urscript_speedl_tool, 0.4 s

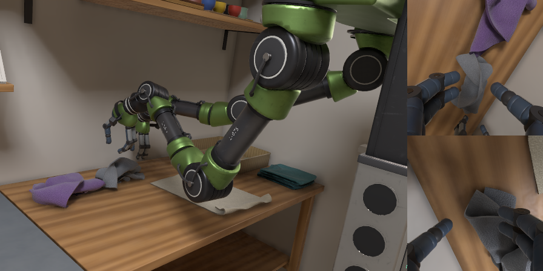R -210 438 1404, -8 99 7, 58 11 -81, 59, tips 0 -39 145, 12 38 146, -12 38 146. L -249 355 1191, -23 95 21, -89 -29 35, 40, tips 0 29 145, 12 -28 146, -12 -28 146. Base. Camera 533, 3 23 97, 99 -13 0

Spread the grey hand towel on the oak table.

speedl(in_tool([-0.001, 0.002, 0.014, 0.00, 0.00, 0.00]), a=5) # right
rq_move(134) # right
set_thumb([0.000, 0.000, 0.000]) # right
set_index([0.000, 0.000, 0.000]) # right
set_middle([0.000, 0.000, 0.000]) # right
speedl(in_tool([0.001, -0.005, 0.012, 0.00, 0.00, 0.00]), a=5) # left
rq_move(174) # left
set_thumb([0.000, 0.000, 0.000]) # left
set_index([0.000, 0.000, 0.000]) # left
set_middle([0.000, 0.000, 0.000]) # left
set_base([0.000, 0.000, 0.000])
